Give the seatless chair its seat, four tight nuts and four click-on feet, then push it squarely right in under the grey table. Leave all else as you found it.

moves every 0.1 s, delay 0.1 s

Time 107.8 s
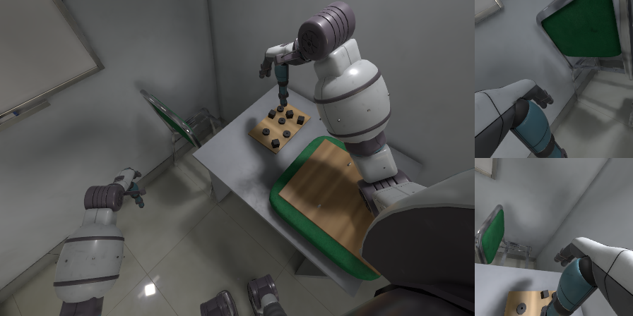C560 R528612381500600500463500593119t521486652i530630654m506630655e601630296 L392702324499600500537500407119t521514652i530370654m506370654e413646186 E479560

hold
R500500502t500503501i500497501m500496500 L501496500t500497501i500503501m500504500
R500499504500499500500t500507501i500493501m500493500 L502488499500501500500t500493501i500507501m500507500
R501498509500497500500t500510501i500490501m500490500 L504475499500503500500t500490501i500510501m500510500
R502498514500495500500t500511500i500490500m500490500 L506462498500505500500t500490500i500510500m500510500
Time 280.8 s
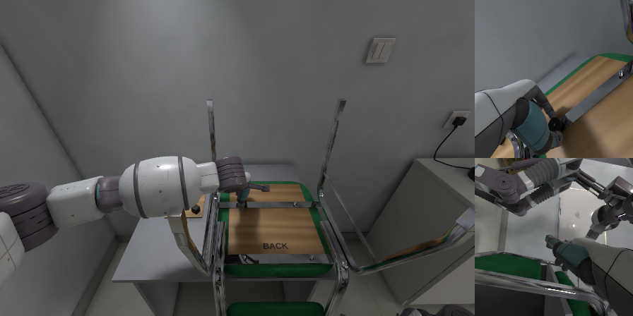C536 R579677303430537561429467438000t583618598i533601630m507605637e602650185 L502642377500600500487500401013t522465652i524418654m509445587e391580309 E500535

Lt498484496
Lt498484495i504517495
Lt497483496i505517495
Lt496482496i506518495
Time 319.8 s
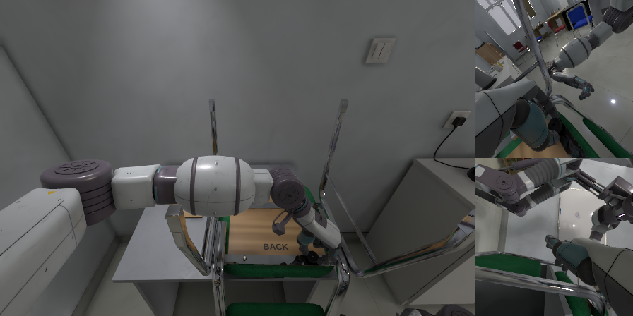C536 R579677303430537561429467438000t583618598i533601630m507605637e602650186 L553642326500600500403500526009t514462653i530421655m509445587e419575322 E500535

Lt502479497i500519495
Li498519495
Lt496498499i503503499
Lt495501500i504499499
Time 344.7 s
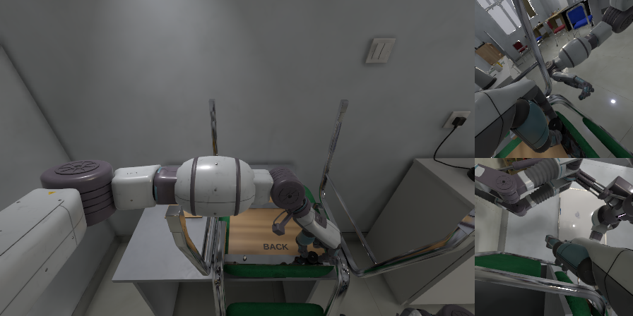C536 R579677303430537561429467438000t583618598i533601630m507605637e602650185 L553642326500600500403499526011t519463653i525419654m509445587e419575322 E500535

Lt497481496i505518495
Lt498480496i505519495
Lt499479497i503519495
Lt501479497i501519495
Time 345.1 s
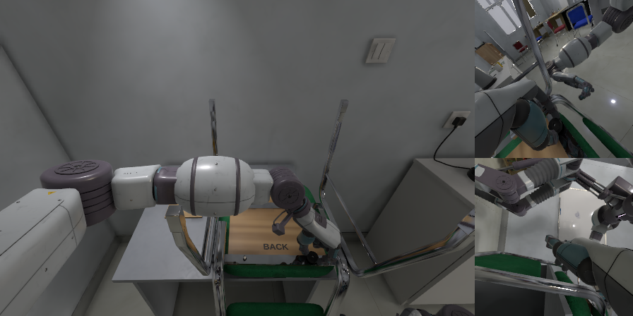C536 R579677303430537561429467438000t583618598i533601630m507605637e602650185 L553642326500600500403499526008t512461653i532421655m509445587e419575322 E500535

Lt503479497i498519495
Lt496497499i503503499
Lt495500499i504500499
Lt496501500i504499499
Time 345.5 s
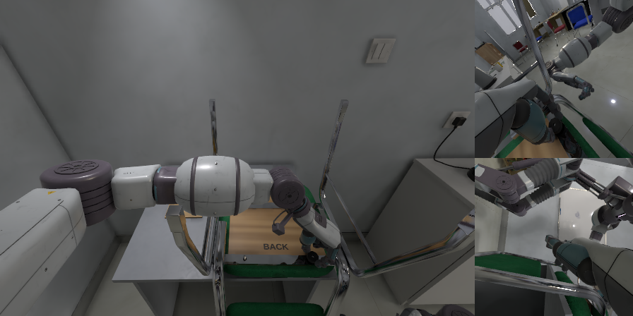C536 R579677303430537561429467438000t583618598i533601630m507605637e602650186 L553642326500600500403499526002t504457653i540425655m509445587e419575322 E500535

Lt501505500i499496500
Lt509508500i491492500
Lt516509500i485491500
Lt516507500i484494500
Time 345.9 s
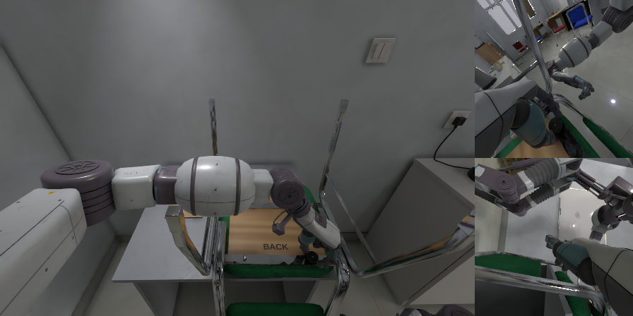C536 R579677303430537561429467438000t583618598i533601630m507605637e602650185 L553642326499600500403499526010t508463653i536419654m509445587e419575322 E500535

Lt511500499i491501499
Lt506490498i497510498
Lt503483496i501517496
L500500500t499483496i502518496
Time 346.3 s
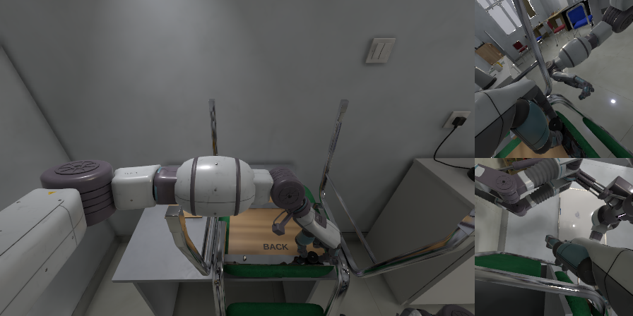C536 R579677303430537561429467438000t583618598i533601630m507605637e602650185 L553642326499600500403499526013t521465653i524417654m509445587e419575322 E500535

hold
Lt498483496i504517495
Lt497482496i505518495
Lt497481496i506518495
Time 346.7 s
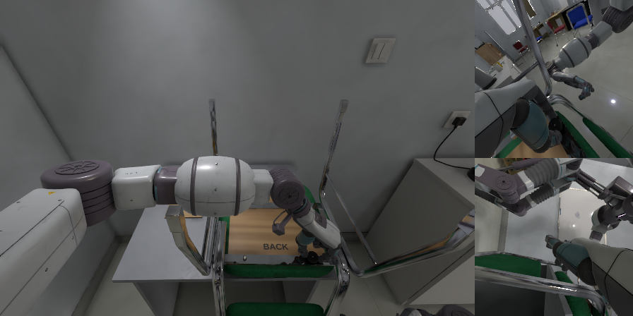C536 R579677303430537561429467438000t583618598i533601630m507605637e602650185 L553642326500600500403500526011t519464653i525419654m509445587e419575322 E500535

Lt497480496i505519495
Lt498479496i503520494
Lt500478497i501520495
Li499520495
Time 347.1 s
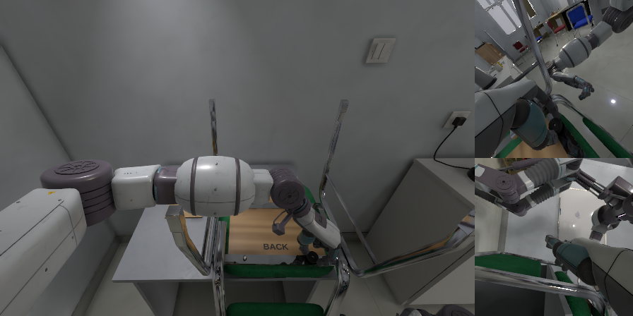C536 R579677303430537561429467438000t583618598i533601630m507605637e602650185 L553642326500600500403499526007t509461653i535422654m509445587e419575322 E500535

Lt496495500i503505500
Lt497499500i504501499
Lt496501500i504499499
Lt499503499i501497499
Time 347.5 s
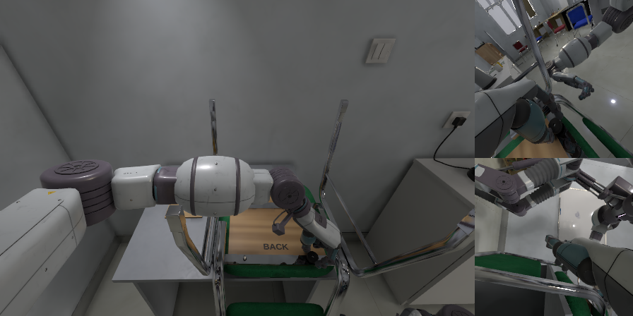C536 R579677303430537561429467438000t583618598i533601630m507605637e602650186 L553642326499600500403499526002t503457653i541425654m509445587e419575322 E500535

Lt506507500i494493500
Lt514510500i487491500
Lt517509500i484493500
Lt513503500i488498500
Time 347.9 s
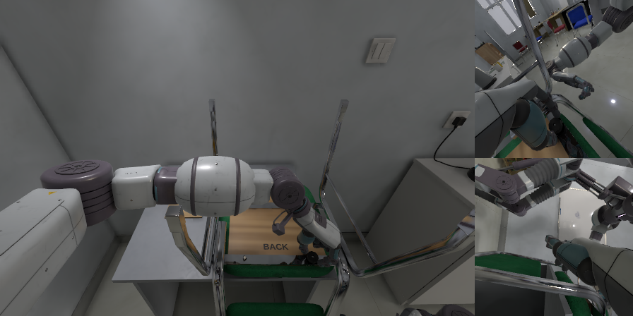C536 R579677303430537561429467438000t583618598i533601630m507605637e602650185 L553642326499600500403499526013t512465653i533417654m509445587e419575322 E500535

Lt507494499i494507499
Lt504485497i500515497
Lt503482496i502518496
Lt499483496
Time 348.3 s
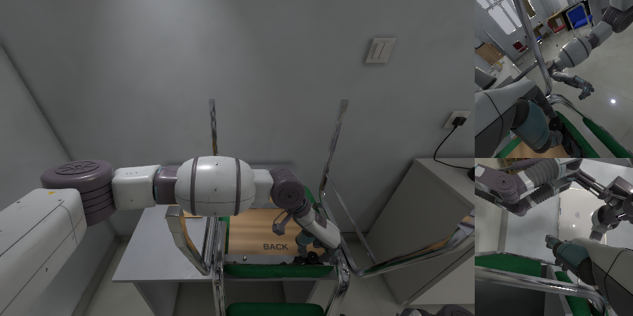C536 R579677303430537561429467438000t583618598i533601630m507605637e602650185 L553642326499600500403499526013t521465653i524418654m509445587e419575322 E500535

Lt498483495i504517495
Lt497482496i504518495
Lt498481496i505518495
Lt499480496i505518495
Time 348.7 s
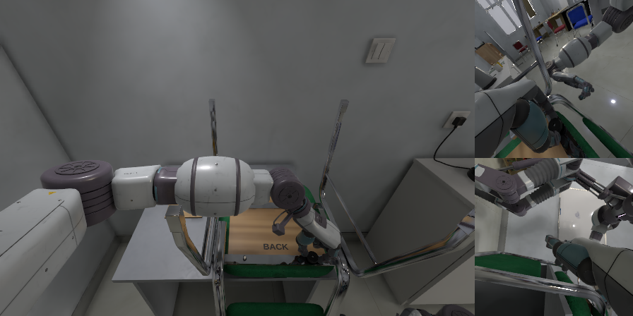C536 R579677303430537561429467438000t583618598i533601630m507605637e602650185 L553642326500600500403500526011t516464653i527420654m509445587e419575322 E500535

Lt500479496i504519495
Lt501479497i502519495
Lt503480497i500519494
Lt505481497
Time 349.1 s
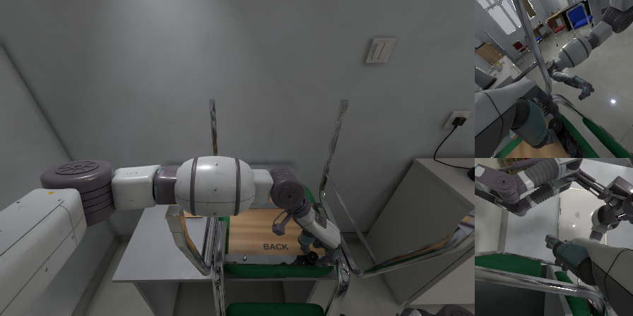C536 R579677303430537561429467438000t583618598i533601630m507605637e602650185 L553642326500600500403500526003t507458653i536425655m509445587e419575322 E500535

Lt497499500i503502500
Lt496502500i504499500
Lt497503500i503497500
Lt502506500i497494500
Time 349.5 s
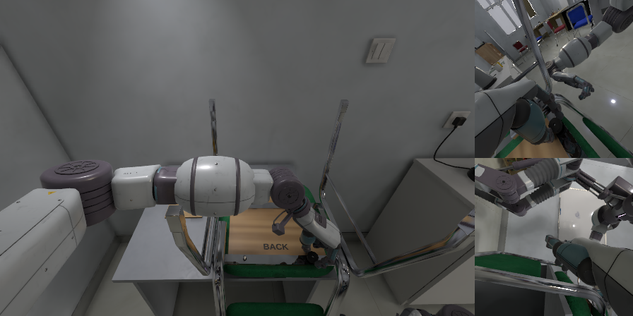C536 R579677303430537561429467438000t583618598i533601630m507605637e602650185 L553642326500600500403499526001t503457653i542426654m509445587e419575322 E500535

Lt510510500i490491500
Lt516510500i484491500
Lt515506500i486495500
Lt510498499i492503499
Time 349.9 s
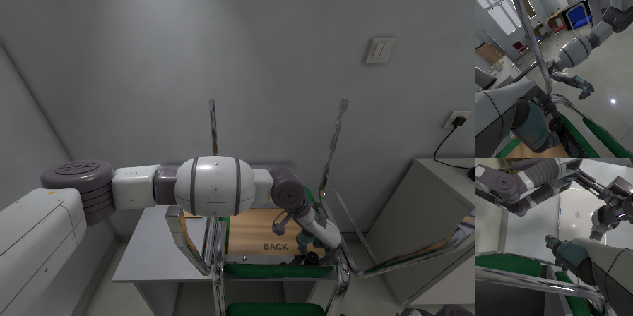C536 R579677303430537561429467438000t583618598i533601630m507605637e602650185 L553642326499600500403499526016t515466653i529416654m509445587e419575322 E500535

Lt505488498i498512498
Lt503482496i501517496
Lt498483496i502517496
Li503517495
